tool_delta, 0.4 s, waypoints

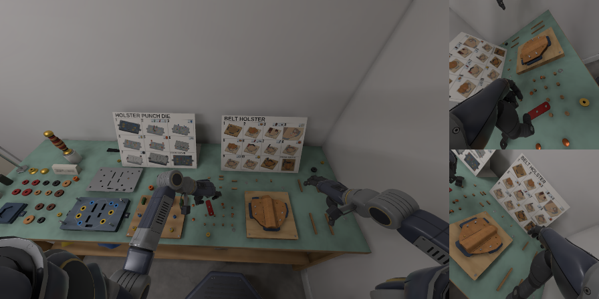R 330 570 258, 1 100 0, -21 0 98, 96, tips 15 -28 114, 22 121 114, 4 122 116, -12 122 112, -28 115 94. L -74 699 323, -1 100 0, -94 -1 -33, 21, tips 17 -22 107, 17 -72 107, 6 -44 74, -10 -40 66, -22 -39 59. Base. Head 3 48. Camera 769, 0 74 67, 100 0 0

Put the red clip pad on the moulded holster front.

R430503468500501491500t500500500m500500500r500500500l499503497 L501496502501500500500t500500501i499500500m500500500r500499499l501500500 B500500500 E501500
